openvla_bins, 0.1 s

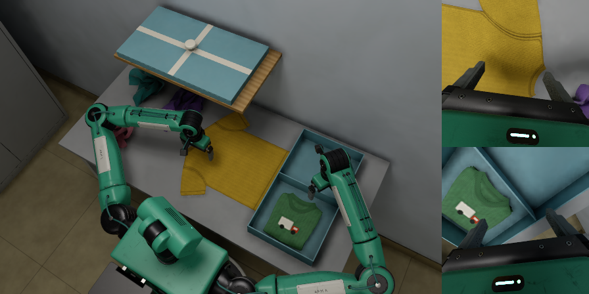R 371 149 1401, 8 50 86, 87 -45 19, 110. L -90 18 1583, 8 50 86, -85 -42 32, 110. Base. Camera 1452, -8 -50 -86

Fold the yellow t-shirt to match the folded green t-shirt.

123 120 134 128 125 124 229 130 127 132 129 132 135 236 128 128 128
